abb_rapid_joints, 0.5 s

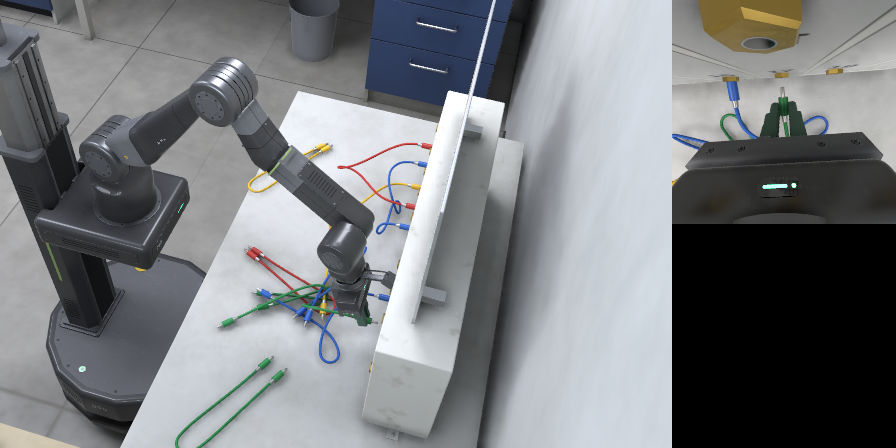R joints 11 53 65 5 46 -15, 709 -180 880, 29 0 -96, 2 -100 0, 13. Torso joints 430. Base. Camera 805 -1040 2190, -13 64 -76, 96 27 6
MoveAbsJ [11.1,52.8,64.7,4.6,45.9,-14.8], vmax, fine, tool0;
g_MoveTo 12.6;
Set_torso [430.1];
Set_base [0.0,0.0,0.0];

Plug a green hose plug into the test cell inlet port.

MoveAbsJ [10.6,56.3,57.9,4.1,50.1,-13.8], vmax, fine, tool0;
g_MoveTo 0.2;
Set_base [-0.2,0.0,0.0];
